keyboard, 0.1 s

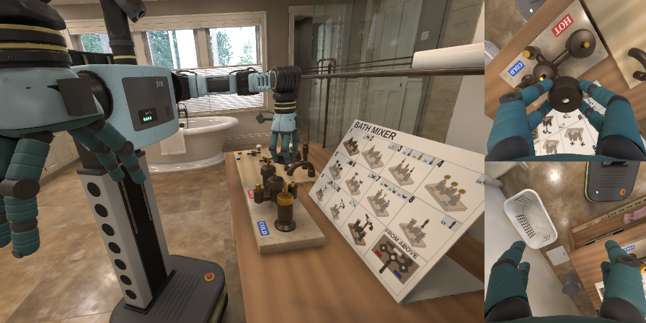R -187 113 212, 0 100 0, 29 0 96, 112, tips 19 -66 131, 19 66 131, -19 66 131, -19 -66 131. L 115 231 622, 0 100 0, 52 0 85, 35, tips 19 26 130, 19 -25 130, -19 -25 131, -19 26 131. Base. Camera 416, -2 36 93, 100 7 0

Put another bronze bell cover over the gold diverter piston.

L> a5 s25 e1 x15
